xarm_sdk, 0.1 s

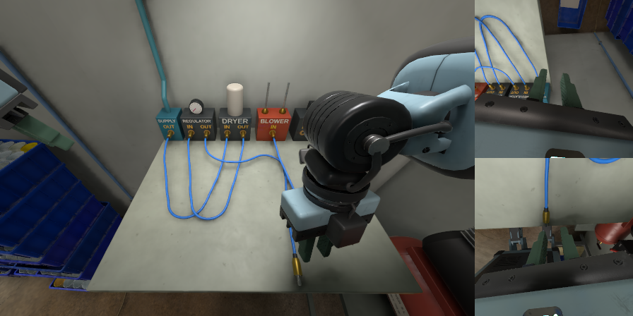R 294 -128 83, -29 -7 -95, 22 -98 1, 25. L 441 327 196, 28 -9 -96, 30 95 0, 25. Base. Head 0 45. Camera 219 0 377, 70 0 -71, 0 -100 0
right.set_servo_cartesian([294.5, -127.7, 82.6, 179.6, 17.5, 12.4])
right.set_gripper_position(189)
left.set_servo_cartesian([441.2, 327.1, 195.6, -179.8, 17.1, 162.6])
left.set_gripper_position(195)
base.move(0.0, 0.0, 0.0)
head.move(0.0, 45.4)

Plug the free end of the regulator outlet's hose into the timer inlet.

right.set_servo_cartesian([288.2, -118.2, 54.0, 179.6, 17.6, 0.0])
left.set_servo_cartesian([441.2, 327.2, 195.3, -179.8, 17.1, 162.6])
